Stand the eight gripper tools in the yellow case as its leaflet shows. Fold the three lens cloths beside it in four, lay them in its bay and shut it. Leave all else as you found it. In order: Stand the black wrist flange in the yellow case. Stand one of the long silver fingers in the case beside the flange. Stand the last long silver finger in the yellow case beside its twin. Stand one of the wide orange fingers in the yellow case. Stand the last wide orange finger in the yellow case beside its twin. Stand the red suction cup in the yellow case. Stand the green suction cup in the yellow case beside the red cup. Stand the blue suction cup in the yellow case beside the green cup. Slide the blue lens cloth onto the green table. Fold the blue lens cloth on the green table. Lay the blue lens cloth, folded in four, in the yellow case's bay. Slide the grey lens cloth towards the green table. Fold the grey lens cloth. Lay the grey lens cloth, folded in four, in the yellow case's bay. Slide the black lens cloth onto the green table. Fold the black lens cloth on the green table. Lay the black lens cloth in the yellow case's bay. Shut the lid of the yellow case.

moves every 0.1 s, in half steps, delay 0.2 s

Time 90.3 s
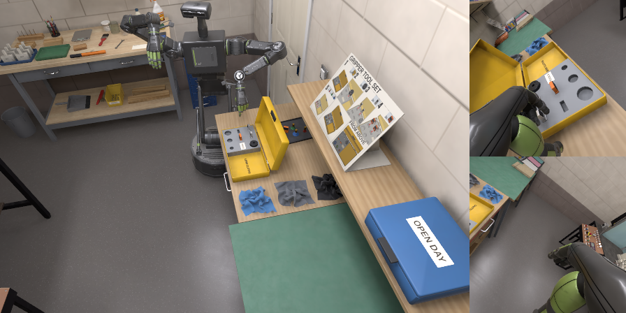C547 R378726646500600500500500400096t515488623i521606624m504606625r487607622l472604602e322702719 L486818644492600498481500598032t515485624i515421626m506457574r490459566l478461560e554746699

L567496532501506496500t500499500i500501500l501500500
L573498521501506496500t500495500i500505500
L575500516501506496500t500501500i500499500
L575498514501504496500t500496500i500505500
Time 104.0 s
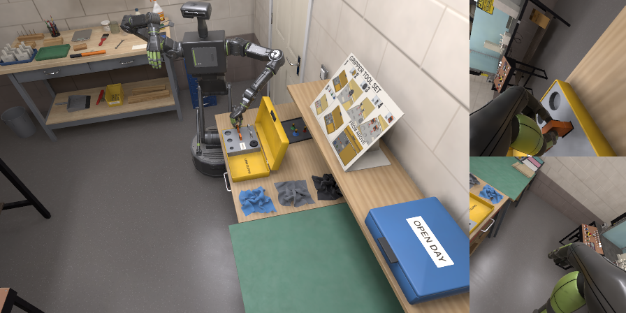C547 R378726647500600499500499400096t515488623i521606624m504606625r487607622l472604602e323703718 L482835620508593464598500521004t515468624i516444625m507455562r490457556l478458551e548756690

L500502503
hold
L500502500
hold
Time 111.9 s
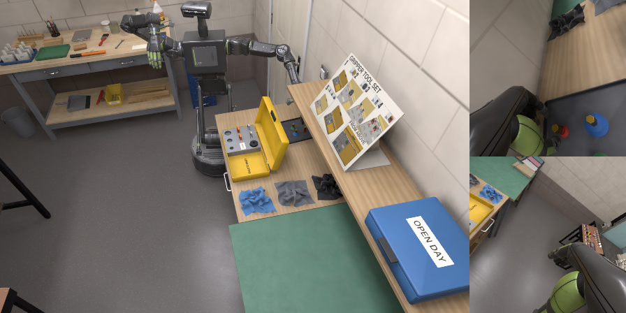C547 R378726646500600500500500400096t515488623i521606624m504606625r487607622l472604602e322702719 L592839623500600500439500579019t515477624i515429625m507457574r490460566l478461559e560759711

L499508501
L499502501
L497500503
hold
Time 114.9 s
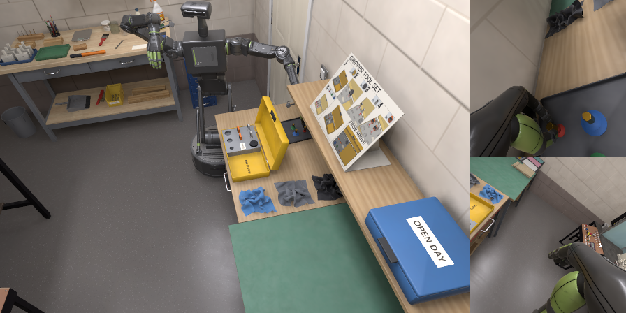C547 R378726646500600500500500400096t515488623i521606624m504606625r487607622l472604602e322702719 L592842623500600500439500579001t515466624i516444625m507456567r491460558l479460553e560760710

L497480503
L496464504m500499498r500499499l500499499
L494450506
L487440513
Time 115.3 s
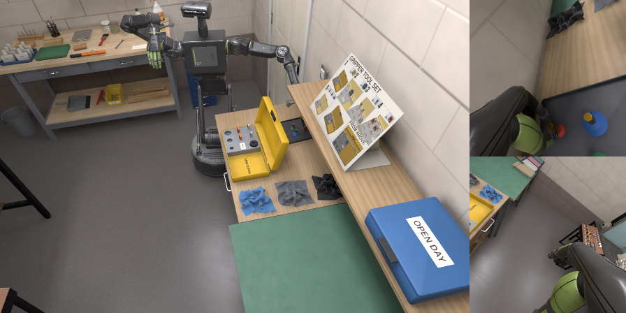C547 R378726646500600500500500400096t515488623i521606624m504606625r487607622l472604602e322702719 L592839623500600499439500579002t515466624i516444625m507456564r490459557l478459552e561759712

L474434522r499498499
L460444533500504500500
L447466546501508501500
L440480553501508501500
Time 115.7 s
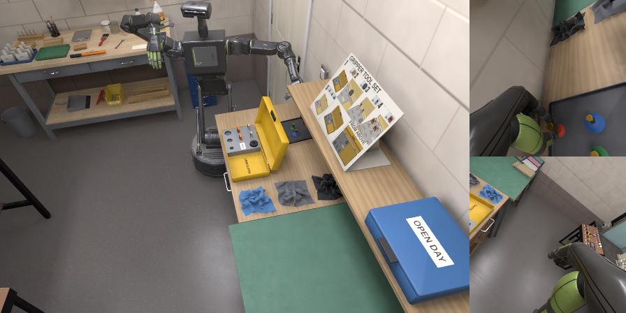C547 R378726646500600500500500400096t515488623i521606624m504606625r487607622l472604602e322702719 L587826628500600499440501580002t515466624i516444625m507455563r490457556l478459551e563756722

L436486557500508500500
L434490556500510500500
L436490554501510501500e501518555
L439490554501508501500e497524554
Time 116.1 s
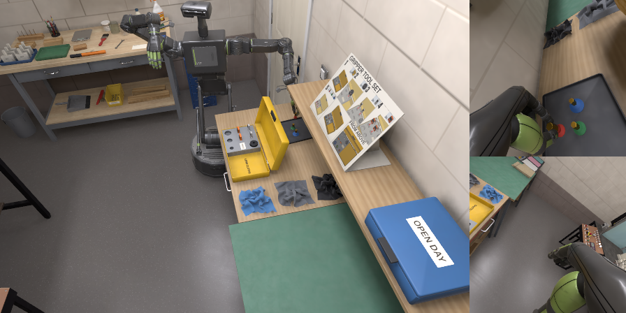C547 R378726646500600500500500400096t515488623i521606624m504606625r487607622l472604602e322702718 L574823639500600499445501584002t515466624i516444625m507455563r490457556l478459551e565758736

L439490554501508501500
L436490554501508501500
L434490556500510500500
L433490552500510500500e491518542
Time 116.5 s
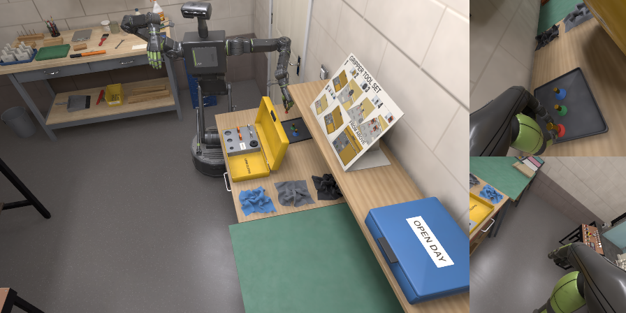C547 R379726646500600500500500400096t515488623i521606624m504606625r487607622l472604602e323703718 L560821651500600500450500587002t515466624i516444625m507455563r490457556l478459551e565762747

L432492544501508501500
L429492530501508501500
L422496517503506500500
L417496500500506500500
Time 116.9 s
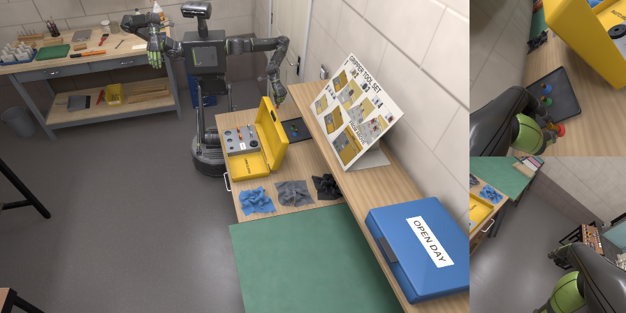C547 R378726647500600500500500400096t515488623i521606624m504606625r487607622l472604602e322702718 L546820661500600499456501590002t515466624i516444625m507455563r490457556l478459551e563765755

L417498489500506500500
L415498485
L415498485501504501500
L418498485501506501500
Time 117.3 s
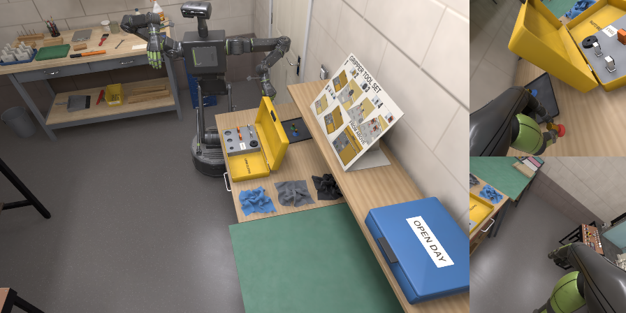C547 R378726647500600500500500400096t515488623i521606624m504606625r487607622l472604602e322702718 L528819659500600500459500591002t515466624i516444625m507455563r490457556l478459551e565761742

L422498486
L422496486500504500500e483470405
L420498486500506500500e477468399
L418496485
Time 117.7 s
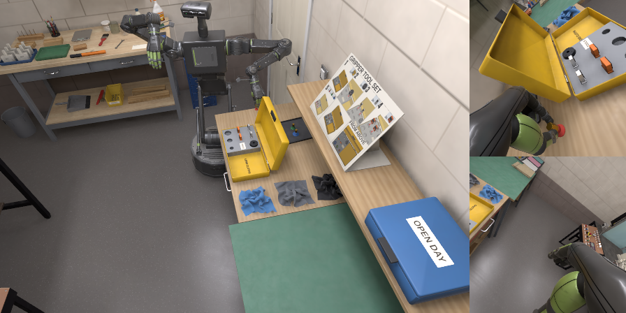C547 R378726646500600500500500400096t515488623i521606624m504606625r487607622l472604602e322702718 L510820656500600500463500593002t515466624i516444625m507455563r490457556l478459551e563755722

L415498485500504500500
L418498482500506500500
L424498476
L435498462499504501500e442486423
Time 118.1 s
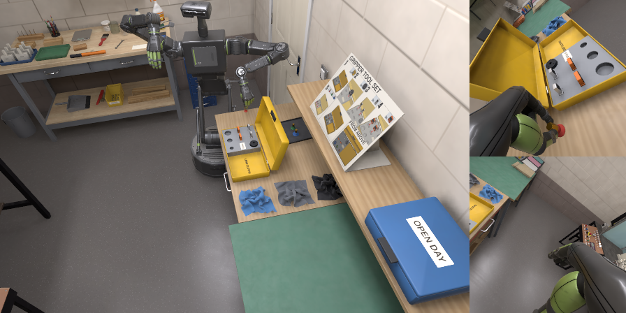C547 R378726646500600500500500400096t515488623i521606624m504606625r487607622l472604602e322702718 L492819652500600500466500594002t515466624i516444625m507455563r490457556l478459551e555751699

L447500446499504501500
L461500434500504500500
L474500428
L480502425499502501500
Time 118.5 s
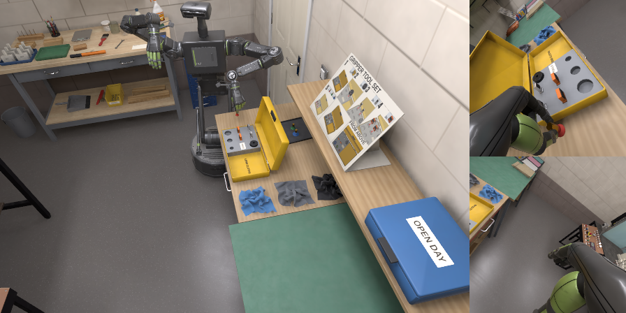C547 R378726646500600500500500400096t515488623i521606624m504606625r487607622l472604602e322702719 L480820641500600500469500595002t515466624i516444625m507455563r490457556l478459551e544749685

L481502423499504501500e464496468
L481500423
L481500423
L483502425500502500500
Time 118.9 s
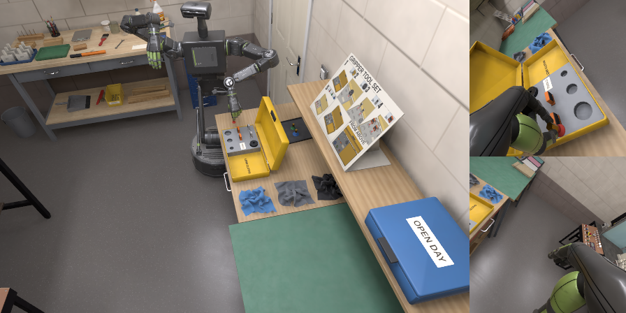C547 R378726646500600500500500400096t515488623i521606624m504606625r487607622l472604602e322702719 L476821623500600501470500596002t515466624i516444625m507455563r490457556l478459551e536748678

L484502423500504500500
L485504422e459508473
L488510425497502500500e456512473
L495520426e455516474
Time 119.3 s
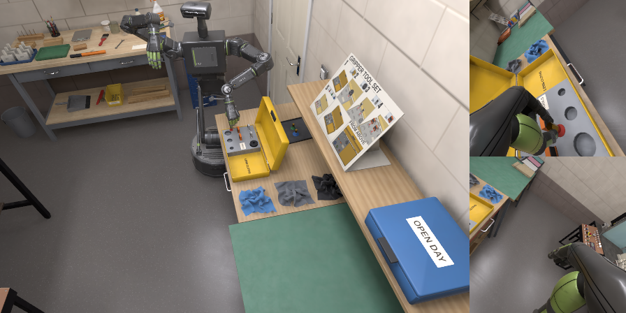C547 R378726646500600500500500400096t515488623i521606624m504606625r487607622l472604602e322702719 L472822606500600501472499596002t515466624i516444625m507455563r490457556l478459551e527750671

L502528428
L508528434
L506526444
L508522456
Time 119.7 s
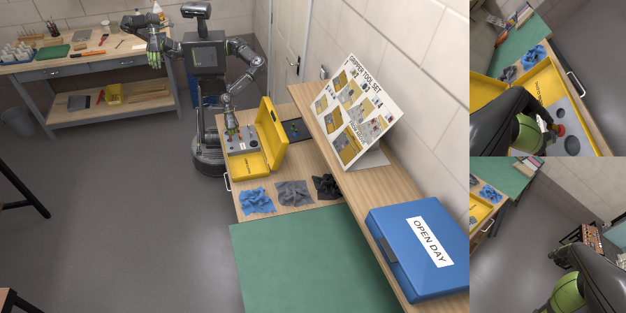C547 R378726646500600500500500400096t515488623i521606624m504606625r487607622l472604602e322702719 L471828590500600501473499596002t515466624i516444625m507455563r490457556l478459551e518755666

L506514472
L504506484
L503502494
hold
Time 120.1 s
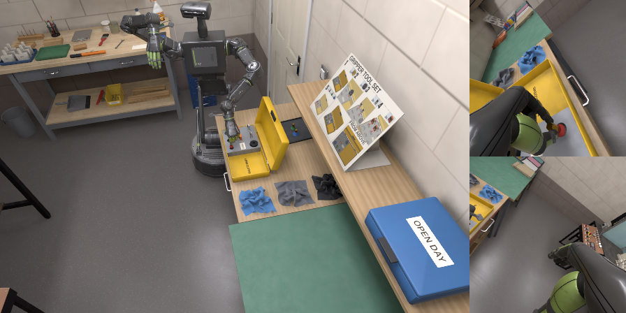C547 R378726646500600500500500400096t515488623i521606624m504606625r487607622l472604602e322702719 L472831582500600500473500596002t515466624i516444625m507455563r490457556l478459551e513759664

hold
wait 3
L503498503
hold
hold
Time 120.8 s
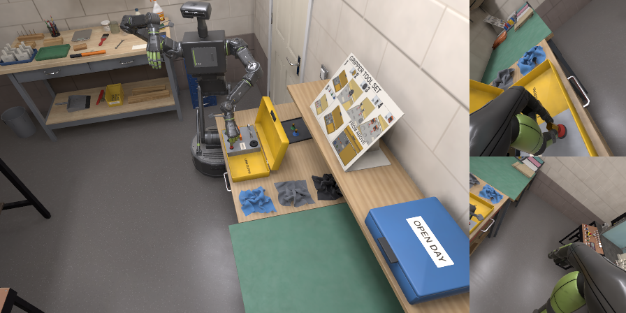C547 R378726646500600500500500400096t515488623i521606624m504606625r487607622l472604602e322702719 L473832582500600500473500596002t515466624i516444625m507455563r490457556l478459551e513759664

L501498501
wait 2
L500500503
hold
L501502501
L501504501
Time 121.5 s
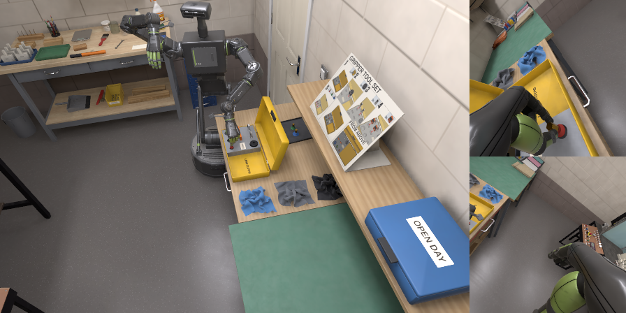C547 R378726646500600500500500400096t515488623i521606624m504606625r487607622l472604602e322702719 L473832582500600500473500596002t515466624i516444625m507455563r490457556l478459551e513760664

L503508503
L503508503
L501508501
L500508503
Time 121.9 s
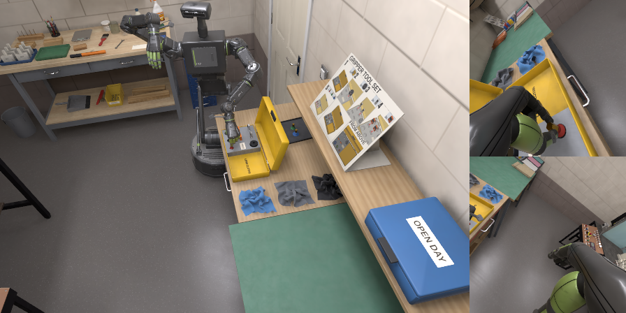C547 R378726646500600500500500400096t515488623i521606624m504606625r487607622l472604602e322702719 L473834582500600500473500596002t515466624i516444625m507455563r490457556l478459551e512761664

L500508503
L501508501
L501508501
L501506501
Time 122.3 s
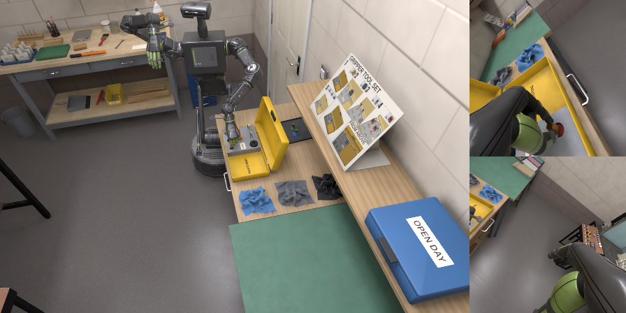C547 R378726646500600500500500400096t515488623i521606624m504606625r487607622l472604602e322702719 L473836582500600500473500596002t515466624i516444625m507455563r490457556l478459551e512762664

hold
L500502503
hold
hold
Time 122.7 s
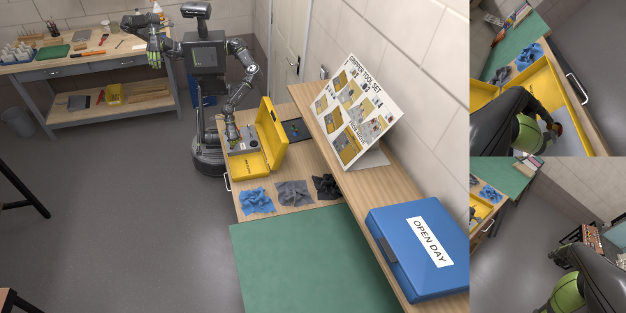C547 R378726646500600500500500400096t515488623i521606624m504606625r487607622l472604602e322702719 L473837582500600500473500596002t515466624i516444625m507455563r490457556l478459551e512763664

Lt501493498i501506498
Lt500499500i500501500
Lt500502500i500498500
Lt500504500i499496500
Lt500510500i499488500m500500502r500501502l500501502
Lt500510500i499488500m500501505r501503503l501503503
Lt501505500i500492500m500501504r500501505l501502505
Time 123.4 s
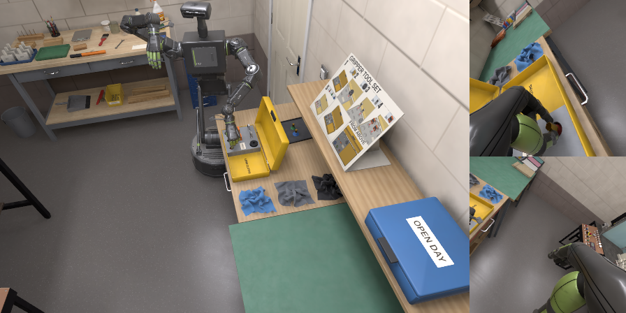C547 R378726646500600500500500400096t515488623i521606624m504606625r487607622l472604602e322702719 L473838582500600500473500596007t515470624i516440625m507455563r490457556l478459551e511763663

Lm499501507r500501503
Lm499500506r500500502
L501498501m500500505r500500502l500500502
Lr500500502
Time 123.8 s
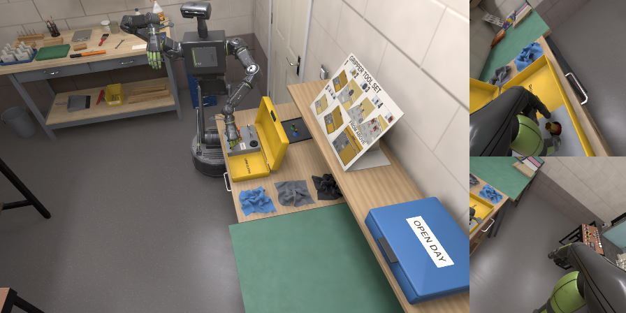C547 R378726646500600500500500400096t515488623i521606624m504606625r487607622l472604602e322702719 L473838582500600500473500596019t515477624i515430625m506457570r490459561l479461556e512763664

Lr500500502l500500502
Lr500500502
Lr500500502l501500502
Lr500500502
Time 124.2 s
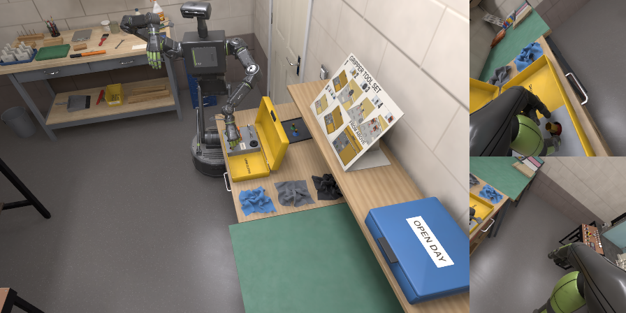C547 R378726646500600500500500400096t515488623i521606624m504606625r487607622l472604602e322702719 L473838582500600500473500596019t515477624i515429625m507457574r490459564l479461559e512763663

L501492504
L501480504r500501501e501486499
L501464504e501474499
L501450507
L503444520
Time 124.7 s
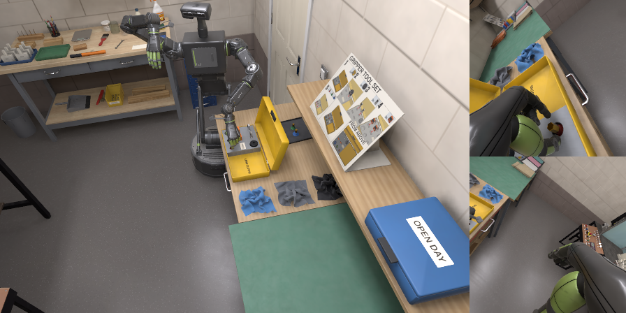C547 R378726646500600500500500400096t515488623i521606624m504606625r487607622l472604602e322703719 L473834582500600500473500596019t515477624i515429625m507457574r490460566l479461560e512760664

L507456547
L509462564500498500500
L513478577
L513488582e545480526
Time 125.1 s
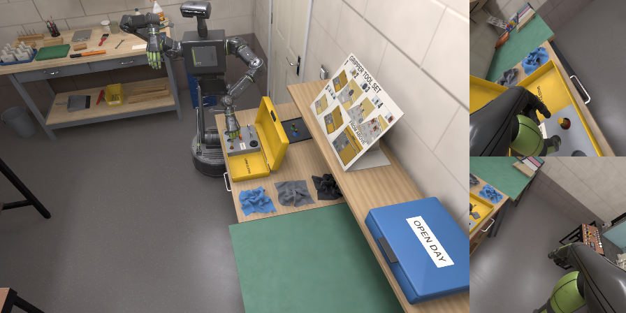C547 R378726646500600500500500400096t515488623i521606624m504606625r487607622l472604602e322702719 L474824590500600500472500596019t515477624i515429625m507457574r490460566l479461560e520753667

L513492582501498501500
L513492582
L513490582501498499500
L513492582501498499500e534490526
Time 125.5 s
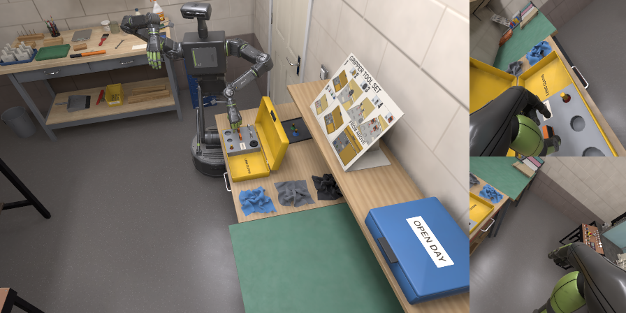C547 R378726646500600500500500400096t515488623i521606624m504606625r487607622l472604602e323703719 L476822608500600499471501596019t515477624i515429625m507457574r490460566l479461560e531750674

L513492582e532490527
L513492582501498501500e535494530
L513494582e532498530
L513490582501498499500e527498527
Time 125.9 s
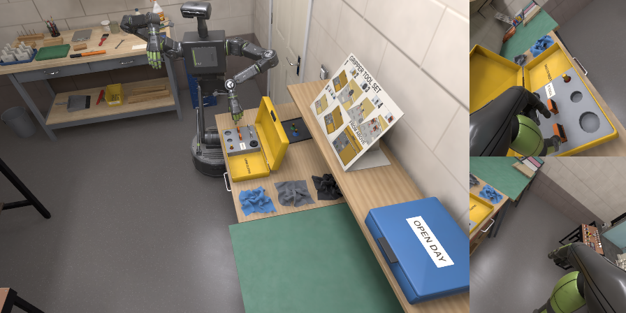C547 R378726646500600500500500400096t515488623i521606624m504606625r487607622l472604602e322702719 L479821626500600500470500595019t515477624i515429625m507457574r490460566l479461560e539748680

L513492582501498499500e528500529
L520492578e532502536
L533494574500498500500e540504547
L549496561501496501500e546506561
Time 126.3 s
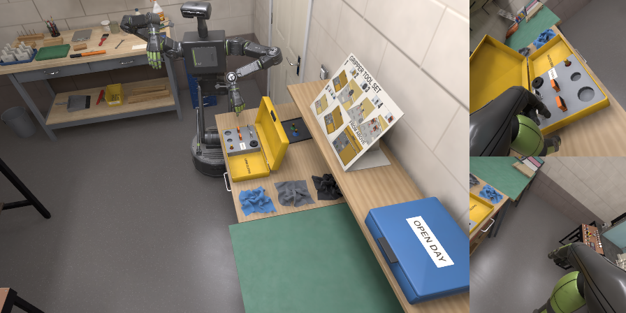C547 R378726646500600500500500400096t515488623i521606624m504606625r487607622l472604602e322702719 L483819643500600499469501595019t515477624i515429625m507457574r490460566l479461560e546748688

L565496543
L576498529501498499500
L578498519
L576500518501498499500
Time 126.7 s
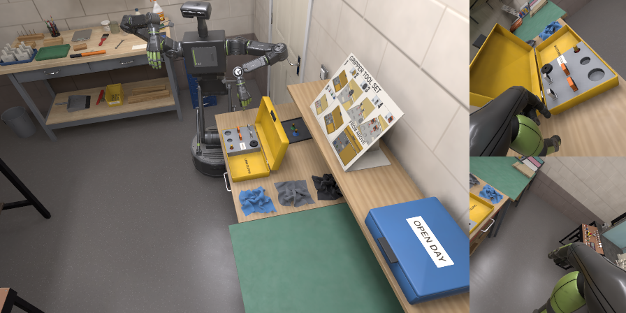C547 R378726646500600500500500400096t515488623i521606624m504606625r487607622l472604602e322702719 L496818653500600500467500594019t515477624i515429625m507457574r490460566l479461560e557751705

L578498517500496500500
L580498517
L580498517500498500500
L582498518500496500500
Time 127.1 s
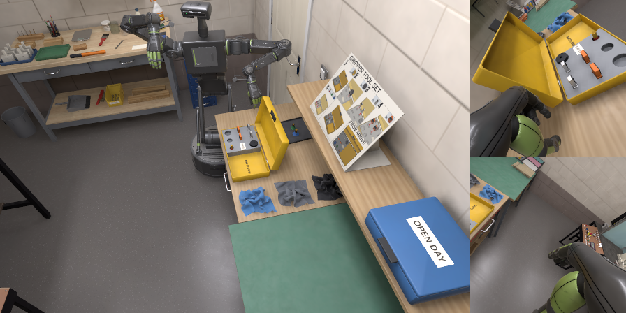C547 R378726646500600500500500400096t515488623i521606624m504606625r487607622l472604602e322702718 L513818656500600500465500594019t515477624i515429625m507457574r490460566l479461560e564757727

L580498517
L579498515e493530582
L576498515501498499500e492530572
L576500509501496499500
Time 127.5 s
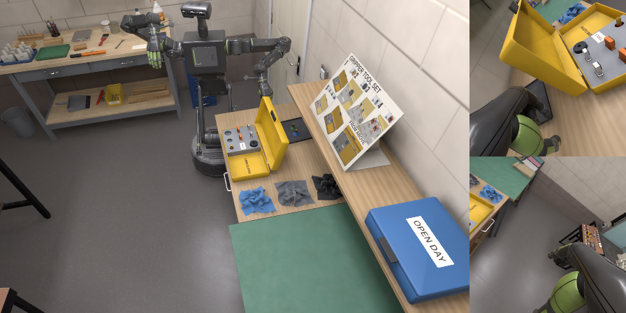C547 R378726646500600500500500400096t515488623i521606624m504606625r487607622l472604602e322702718 L531818660499600500463500593019t515477624i515429625m507457574r490460566l479461560e565763747

L579502501499496499500
L575504488499496499500
L571506473500494500500
L564510460500492500500
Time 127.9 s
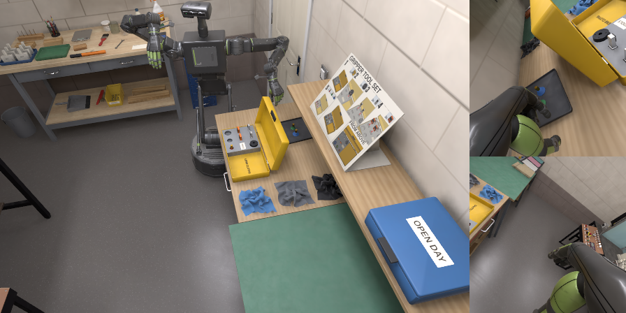C547 R378726647500600500500500400096t515488623i521606624m504606625r487607622l472604602e322702718 L548819660500600500461500592019t515477624i515429625m507457574r490460566l479461560e563765756

L561512451500492500500
L560514450500492497500
L559512448500492497500
L553516448499494499500
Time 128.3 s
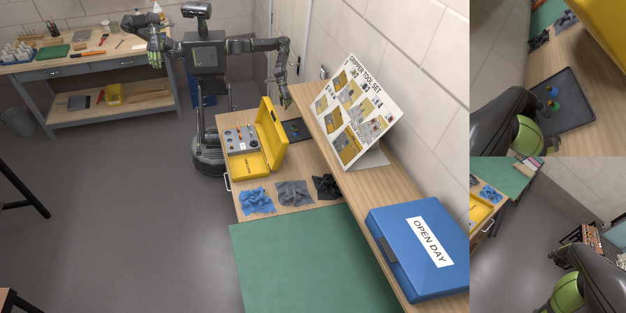C547 R378726646500600500500500400096t515488623i521606624m504606625r487607622l472604602e322702719 L563822650500600500456500590019t515477624i515429625m507457574r490460566l479461560e565762747

L546524447499494499500
L532532449
L516534454
L505532465
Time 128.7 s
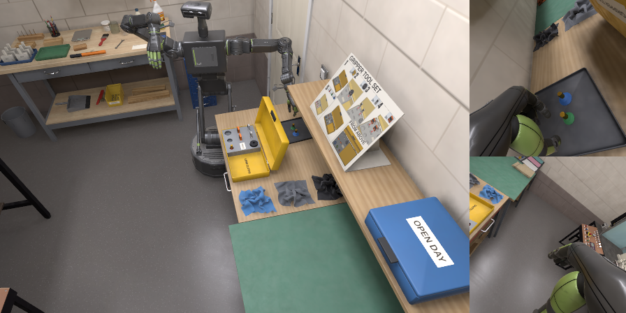C547 R379726646500600500500500400096t515488623i521606624m504606625r487607622l472604602e322702719 L573828638500600500452500588019t515477624i515429625m507457574r490460566l479461560e565759734

L500524477
L499512487
L499502496
hold
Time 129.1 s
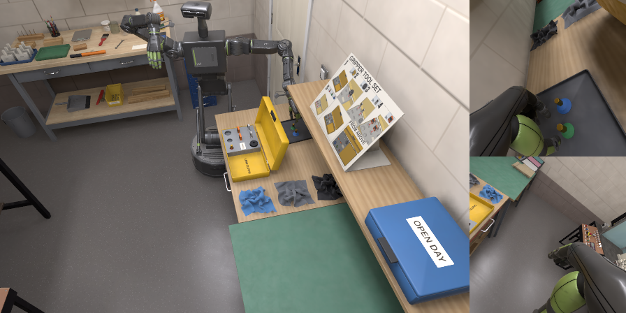C547 R378726646500600500500500400096t515488623i521606624m504606625r487607622l472604602e322702718 L574834632500600500452500588019t515477624i515429625m507457574r490460566l479461560e564758726

hold
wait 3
L496496501
hold
hold
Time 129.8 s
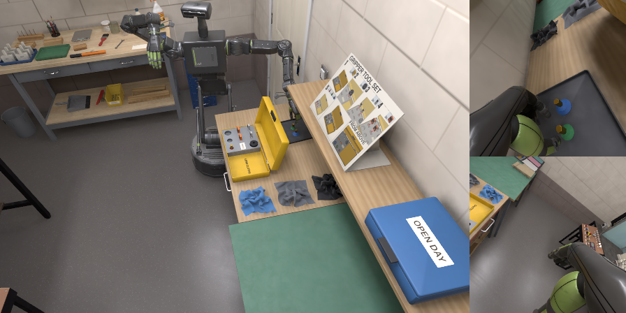C547 R378726646500600500500500400096t515488623i521606624m504606625r487607622l472604602e322702718 L574834632500600500452500588019t515477624i515429625m507457574r490460566l479461560e564758726

hold
L497500503
L497504503
L499508501
L500512500
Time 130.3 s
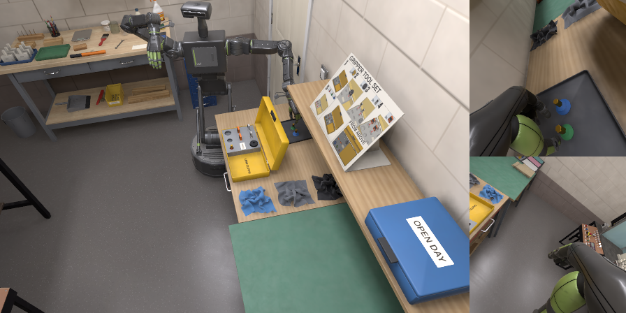C547 R378726646500600500500500400096t515488623i521606624m504606625r487607622l472604602e322702718 L574835632500600500452500588019t515477624i515429625m507457574r490460566l479461560e564758725

L499518501
L499520501
L497518500
L499514501
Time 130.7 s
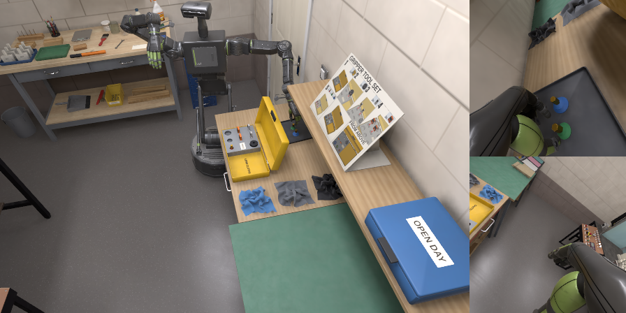C547 R378726646500600500500500400096t515488623i521606624m504606625r487607622l472604602e322702718 L574839632500600500452500588019t515477624i515429625m507457574r490460566l479461560e564758724

L499510501
L499506501
hold
hold
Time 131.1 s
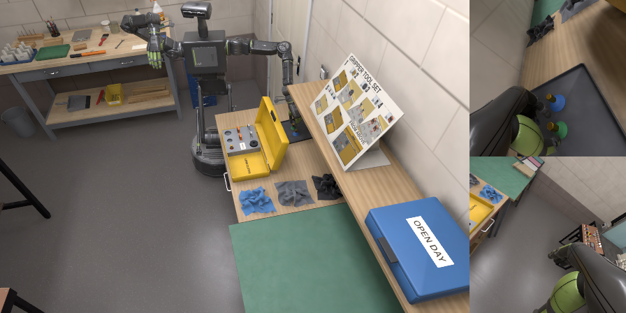C547 R378726646500600500500500400096t515488623i521606624m504606625r487607622l472604602e322702718 L574842632500600500452500588019t515477624i515429625m507457574r490460566l479461560e564759722

hold
Lt500496500i500505500
hold
Lt500496500i500505500
Lt500497500i500505500
Lt499497500i500505500
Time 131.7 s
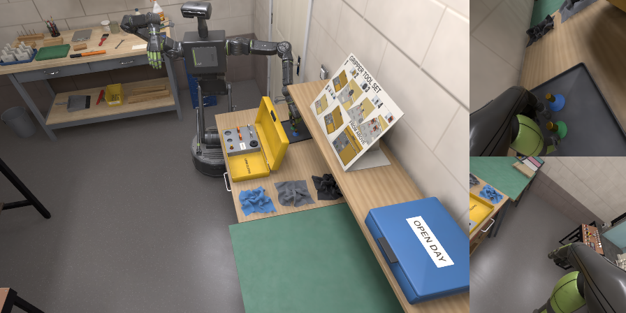C547 R378726646500600500500500400096t515488623i521606624m504606625r487607622l472604602e322702718 L574842632500600500452500588013t516473624i515434625m507457574r490460566l479461560e564759722

Lt499497500i500505500
Lt500497500i501506500
Lt500497500i500506500
Lt500496500i501506500
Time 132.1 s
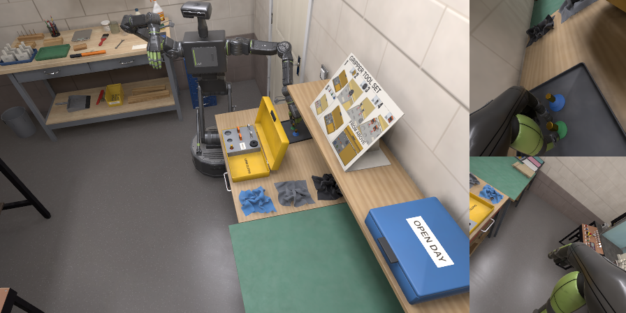C547 R378726646500600500500500400096t515488623i521606624m504606625r487607622l472604602e322702718 L574842632500600500452500588007t515470624i516439626m507457574r490460566l479461560e564759722

Lt500496500i500501499
Lt500496499i501506498l500500499
Lt501492497i502512496m500500498r500500497l500500498
Lt502487495i503516494m500500497l501500497
